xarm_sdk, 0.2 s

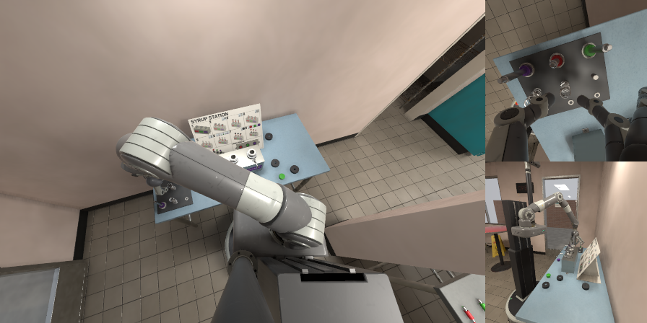R 301 569 102, 3 0 -100, 100 -5 3, 40, tips 0 -33 176, 30 125 157, 0 31 178, -30 124 157. Base. Head 0 63. Camera 3 157 944, 45 0 -89, -1 -100 0
arm.set_servo_cartesian([300.9, 569.0, 101.6, 178.1, 0.0, 87.1])
arm.set_gripper_position(223)
arm.move_thumb(0.0, -32.7, 175.7)
arm.move_index(30.3, 124.6, 157.0)
arm.move_middle(0.0, 30.5, 177.7)
arm.move_ring(-30.3, 124.4, 157.2)
base.move(0.0, 0.0, 0.0)
head.move(-0.4, 63.2)

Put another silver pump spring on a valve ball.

arm.set_servo_cartesian([301.9, 569.2, 91.3, 178.1, 0.0, 87.1])
arm.set_gripper_position(221)
arm.move_thumb(0.0, -32.8, 175.7)
arm.move_index(30.3, 124.8, 157.3)
arm.move_middle(0.0, 30.6, 177.6)
arm.move_ring(-30.3, 125.2, 157.3)
base.move(0.1, 0.0, 0.0)
